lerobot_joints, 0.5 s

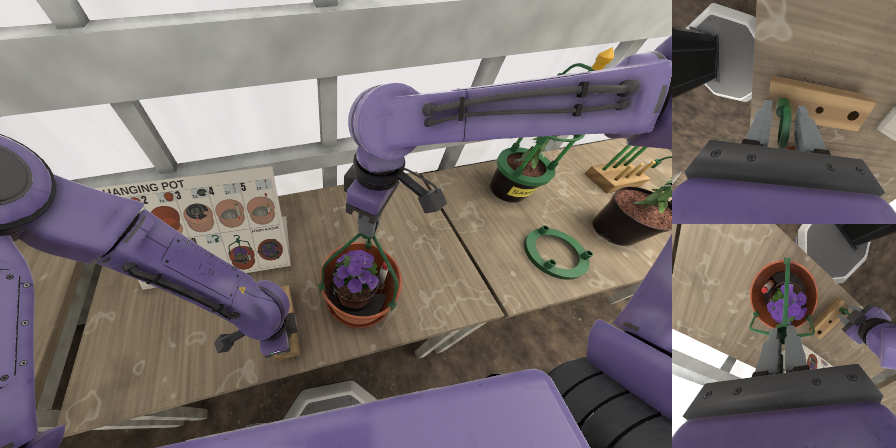R joints 140 38 56 121 -30 -89 42, 395 -120 345, 0 -1 -100, -77 64 -1, 11. L joints 118 9 36 130 -87 -42 37, 295 84 84, 1 0 -100, 100 8 1, 33. Torso joints 756. Base. Head -10 54. Camera 123 -13 742, 58 -10 -81, -17 -99 0
{"right_j1.pos": 140.5, "right_j2.pos": 38.3, "right_j3.pos": 56.3, "right_j4.pos": 120.6, "right_j5.pos": -29.8, "right_j6.pos": -88.8, "right_j7.pos": 41.8, "right_grip.pos": 11, "left_j1.pos": 118.3, "left_j2.pos": 8.7, "left_j3.pos": 36.1, "left_j4.pos": 130.4, "left_j5.pos": -87.3, "left_j6.pos": -41.7, "left_j7.pos": 36.9, "left_grip.pos": 35, "t1.pos": 755.7, "forward.pos": 0.0, "left.pos": 0.0, "turn_left.pos": 0.0, "pan.pos": -9.9, "tilt.pos": 54.0}

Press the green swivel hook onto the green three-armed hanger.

{"right_j1.pos": 140.6, "right_j2.pos": 38.3, "right_j3.pos": 56.3, "right_j4.pos": 120.7, "right_j5.pos": -29.7, "right_j6.pos": -88.8, "right_j7.pos": 41.7, "right_grip.pos": 27, "left_j1.pos": 118.6, "left_j2.pos": 8.9, "left_j3.pos": 36.3, "left_j4.pos": 130.5, "left_j5.pos": -86.7, "left_j6.pos": -41.7, "left_j7.pos": 36.5, "left_grip.pos": 0, "t1.pos": 755.7, "forward.pos": 0.0, "left.pos": 0.0, "turn_left.pos": 0.0, "pan.pos": -9.8, "tilt.pos": 53.9}
